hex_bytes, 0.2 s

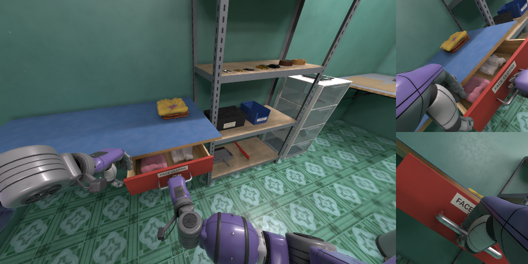R -106 522 331, -21 77 60, -26 -64 72, 0, tips 14 47 122, 20 52 124, 4 48 123, -12 51 119. L -232 348 258, 0 99 14, -4 14 -99, 37, tips 15 -21 124, 21 -73 125, 4 -73 125, -13 -74 122. Base. Head -17 36. Camera 1201, 0 58 81, 100 0 0

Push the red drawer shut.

80589A87B800800800FFF8008008008008008008008008008008008008008008008008008009C4800800800800800800800800800800800800800800800800800
